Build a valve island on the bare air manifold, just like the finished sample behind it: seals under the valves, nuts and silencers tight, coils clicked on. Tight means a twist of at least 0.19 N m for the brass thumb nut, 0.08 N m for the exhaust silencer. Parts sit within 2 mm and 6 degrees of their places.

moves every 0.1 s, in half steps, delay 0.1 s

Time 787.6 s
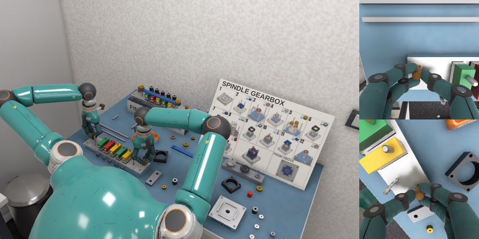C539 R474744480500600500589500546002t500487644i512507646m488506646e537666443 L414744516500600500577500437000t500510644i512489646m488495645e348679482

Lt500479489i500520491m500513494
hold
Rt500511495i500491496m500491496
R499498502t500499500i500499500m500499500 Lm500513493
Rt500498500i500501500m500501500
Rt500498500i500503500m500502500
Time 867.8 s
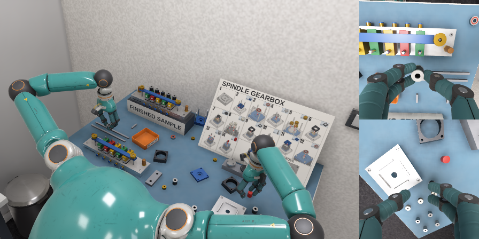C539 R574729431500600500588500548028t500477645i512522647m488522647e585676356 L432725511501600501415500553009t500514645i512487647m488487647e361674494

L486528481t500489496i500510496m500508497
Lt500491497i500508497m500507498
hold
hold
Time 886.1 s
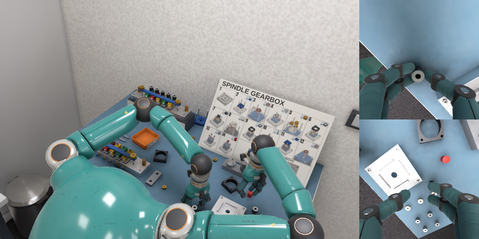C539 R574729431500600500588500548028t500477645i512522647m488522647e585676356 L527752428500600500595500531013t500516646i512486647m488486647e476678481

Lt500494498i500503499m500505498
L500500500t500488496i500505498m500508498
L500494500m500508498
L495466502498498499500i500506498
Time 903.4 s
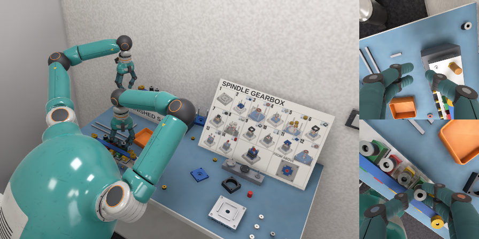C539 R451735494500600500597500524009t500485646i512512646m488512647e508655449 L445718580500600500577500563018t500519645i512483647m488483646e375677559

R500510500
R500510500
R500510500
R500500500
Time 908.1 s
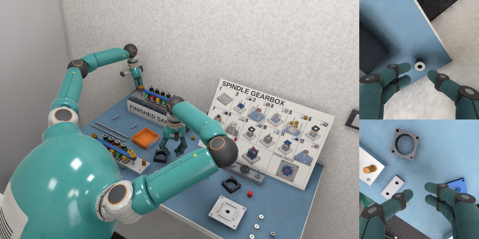C539 R504729479500600500597500524018t500481646i512517646m488517647e538661412 L456746619516599505468500595026t500523645i512478647m488479646e393688564

L500536504502500501500
L501532503
L499520502
hold
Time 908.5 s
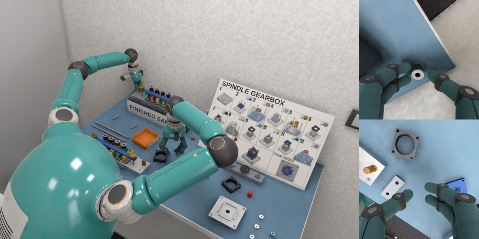C539 R504729479500600500597500524018t500481646i512517646m488517647e538661412 L456752620516599506468499595026t500523645i512478647m488479646e393691565

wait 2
Lt500495500i500505500m500504500
hold
Lt500495500i500505500
Lt500495500i500505500m500504500
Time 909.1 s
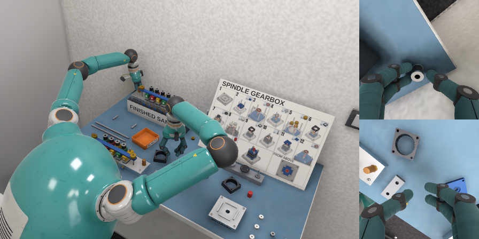C539 R504729479500600500597500524018t500481646i512517646m488517647e538661412 L456752620516599506468499595019t500519645i512482647m488482646e393691565

Lt500495500i500505500m500504500
Lt500495500i500505500m500504500
Lt500500499i500501500m500504501
Lt500497499i500503499m500501500
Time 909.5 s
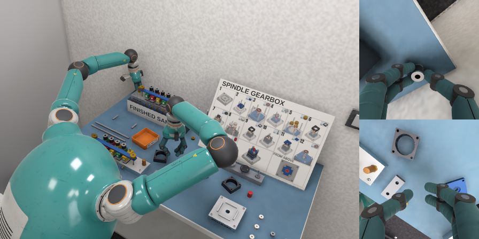C539 R504729479500600500597500524018t500481646i512517646m488517647e538661412 L456752620516599506468499595012t500515646i512485647m488485646e393691565

Lt500492497i500507497m500504498
Lt500487495i500510496m500507496
L500482500t500486494i500511495m500509496
L501450498i500511496
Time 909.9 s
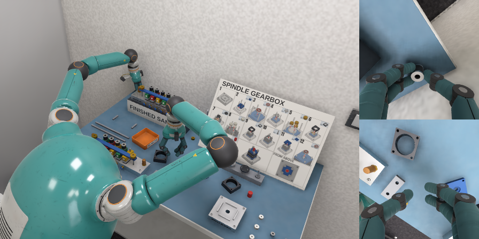C539 R504729479500600500597500524018t500481646i512517646m488517647e538661412 L456752620516599506468499595010t500514645i512486647m488486646e393691565

L499424493t500488495
L493416484500504500500e490462492
L484416465500510500500
L476414441498516499500t500490496i500510497m500507498
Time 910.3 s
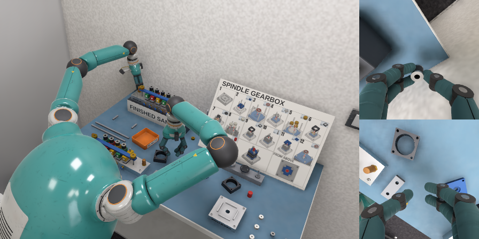C539 R504729479500600500597500524018t500481646i512517646m488517647e538661412 L455738619516598506469499595010t500513645i512486647m488486646e392685564

L470418423498520499500t500491497i500509497m500506498
L470430419500520500500t500490496m500507497
L474450425499520502500t500488495i500511496m500509497
L480474436497516501500
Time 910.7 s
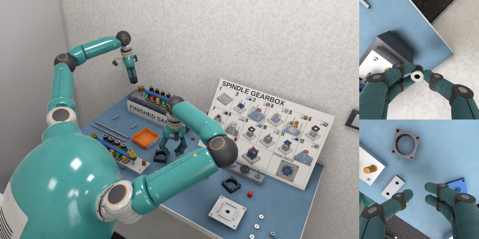C539 R504729479500600500597500524018t500481646i512517646m488517647e538661412 L449719602518598504484499599010t500513645i512486647m488486646e377678559

L484492431497518501500
L481502413498522499500t500490495i500509496m500507497
L479506392498526499500t500491497i500508497m500506498
L481508380500530500500t500490496i500510496m500507497
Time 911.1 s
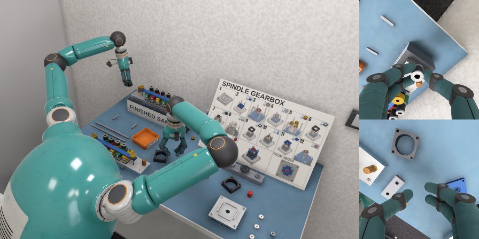C539 R504729479500600500597500524018t500481646i512517646m488517647e538661412 L446717587518598501496499600010t500513645i512486647m488486646e369678557

L488510374499532502500t500488495m500508497
L493510372497532501500i500511496
L499510373497532501500
L506508373498532499500
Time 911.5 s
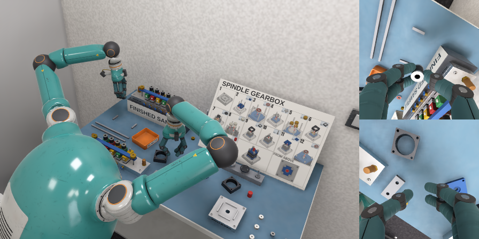C539 R504729479500600500597500524018t500481646i512517646m488517647e538661412 L442720558517599498521499598010t500513645i512487647m488486646e360678553

L513508372497532501500
L519508372497532501500
L527510375498532499500e557482519
L531510375498532499500
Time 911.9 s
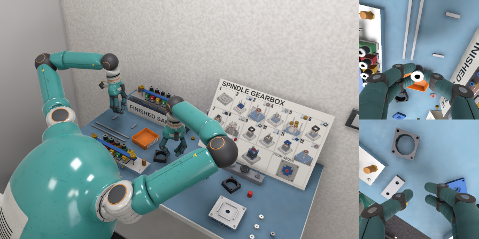C539 R504729479500600500597500524018t500481646i512517646m488517647e538661412 L445721530516599494544499590010t500513645i512487647m488486646e367676556

L537508375497532501500
L543508377497532501500
L543508388498528499500e628470504
L541510404498524499500e616474495
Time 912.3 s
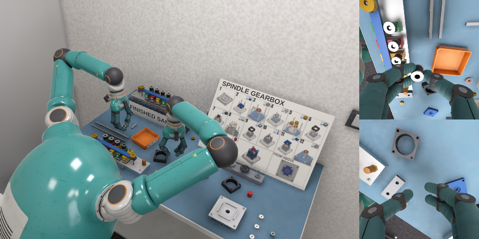C539 R504729479500600500597500524018t500481646i512517646m488517647e538661412 L453723504513599490563499577010t500513645i512487647m488486646e393670559

L531518428498520499500e594488492
L521532459498512499500e557502497
L509532482t500490496i500509496m500507497
L502516494t500492497i500508497m500506498
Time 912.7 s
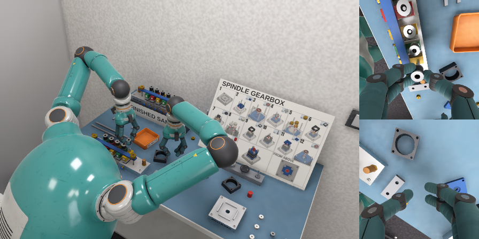C539 R504729479500600500597500524018t500481646i512517646m488517647e538661412 L459729491512599488572500569010t500513645i512487647m488486646e407669557

hold
hold
L500502500
L502506501
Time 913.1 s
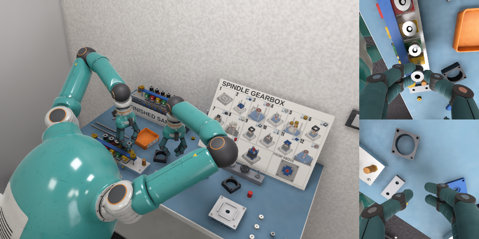C539 R504729479500600500597500524018t500481646i512517646m488517647e538661412 L459730490512598488572500569010t500514645i512487647m488486646e407669558

L501510503
L501510503
L502510501
L500510500
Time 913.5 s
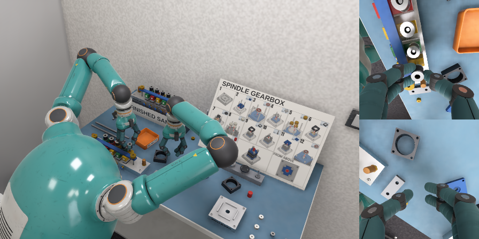C539 R504729479500600500597500524018t500481646i512517646m488517647e538661412 L459732491512598488572500569010t500514645i512487647m488486646e408670558

L500510500
L500510500
L500510500e507514503
L500510500e514532508
